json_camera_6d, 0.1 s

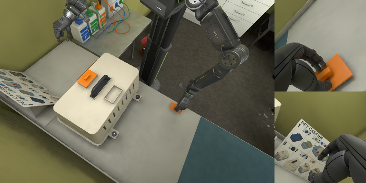R -389 -271 708, -32 62 71, -56 48 -67, 18, tips 12 18 105, 12 61 105, 6 37 62, -8 34 55, -18 33 50. L 289 112 973, -15 48 86, 46 -74 49, 27, tips 13 -19 105, 20 -60 106, 6 -59 105, -8 -34 55, -18 -33 50. Base. Camera 903, 12 -44 -89
{"right": {"position": [-0.389, -0.271, 0.708], "rotation": [0.764, 0.615, -0.196, -0.562, 0.484, -0.671], "gripper": 0.018, "thumb": [0.012, 0.018, 0.105], "index": [0.012, 0.061, 0.105], "middle": [0.006, 0.037, 0.062], "ring": [-0.008, 0.034, 0.055], "little": [-0.018, 0.033, 0.050]}, "left": {"position": [0.289, 0.112, 0.973], "rotation": [-0.874, -0.473, 0.113, 0.463, -0.738, 0.492], "gripper": 0.027, "thumb": [0.013, -0.019, 0.105], "index": [0.020, -0.060, 0.106], "middle": [0.006, -0.059, 0.105], "ring": [-0.008, -0.034, 0.055], "little": [-0.018, -0.033, 0.050]}, "base": [0.000, 0.000, 0.000]}

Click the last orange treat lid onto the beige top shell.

{"right": {"position": [-0.390, -0.271, 0.708], "rotation": [0.764, 0.615, -0.197, -0.562, 0.484, -0.671], "gripper": 0.018, "thumb": [0.012, 0.017, 0.105], "index": [0.012, 0.061, 0.105], "middle": [0.006, 0.037, 0.062], "ring": [-0.008, 0.034, 0.055], "little": [-0.018, 0.033, 0.050]}, "left": {"position": [0.289, 0.113, 0.974], "rotation": [-0.874, -0.473, 0.113, 0.463, -0.738, 0.492], "gripper": 0.028, "thumb": [0.013, -0.019, 0.105], "index": [0.020, -0.060, 0.106], "middle": [0.006, -0.059, 0.105], "ring": [-0.008, -0.034, 0.055], "little": [-0.018, -0.033, 0.050]}, "base": [0.000, 0.000, 0.000]}
